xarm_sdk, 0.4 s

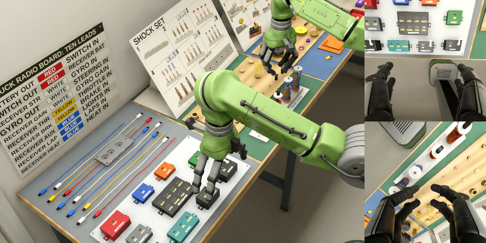R 572 -161 126, 0 0 -100, 64 76 0, 22, tips 19 -19 146, 18 19 147, -18 18 146, -18 -19 147. L 471 311 152, 0 0 -100, 0 -100 0, 126, tips 18 74 147, 18 -74 147, -18 -74 147, -18 74 147. Base. Camera 117 815 910, 49 -54 -69, -79 -61 -8
right.set_servo_cartesian([571.5, -161.0, 126.5, -179.9, -0.3, 139.9])
right.set_gripper_position(150)
right.move_thumb(18.5, -19.0, 146.5)
right.move_index(18.4, 19.2, 146.7)
right.move_middle(-18.4, 18.2, 146.5)
right.move_ring(-18.4, -18.9, 147.0)
left.set_servo_cartesian([471.5, 310.9, 151.7, 179.9, -0.1, 0.0])
left.set_gripper_position(850)
left.move_thumb(18.4, 74.0, 146.6)
left.move_index(18.4, -74.1, 146.5)
left.move_middle(-18.4, -74.1, 146.5)
left.move_ring(-18.4, 74.1, 146.5)
base.move(0.0, 0.0, 0.0)

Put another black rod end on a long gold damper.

right.set_servo_cartesian([595.7, -184.9, 111.5, -180.0, 0.2, 194.3])
right.set_gripper_position(151)
right.move_index(18.4, 19.0, 146.7)
right.move_middle(-18.4, 18.3, 146.4)
left.set_servo_cartesian([471.4, 310.9, 151.6, 179.9, -0.1, 0.0])
base.move(0.0, 0.1, 0.0)
